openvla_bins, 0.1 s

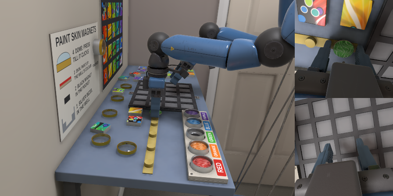R 109 -79 1003, -56 76 35, 9 -36 93, 53. L 28 41 841, -4 93 36, 9 -36 93, 53. Base. Camera 362, 4 -93 -36

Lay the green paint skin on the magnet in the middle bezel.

128 128 128 128 128 128 143 128 128 128 128 128 128 109 128 128 128
